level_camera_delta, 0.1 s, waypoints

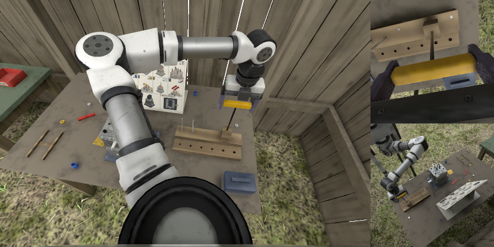R 184 440 393, 0 100 -1, 99 0 -15, 99. Base. Head 0 54. Camera 694, 0 81 59, 100 0 0

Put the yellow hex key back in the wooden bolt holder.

R500516500500500500490 B500500500 E499500
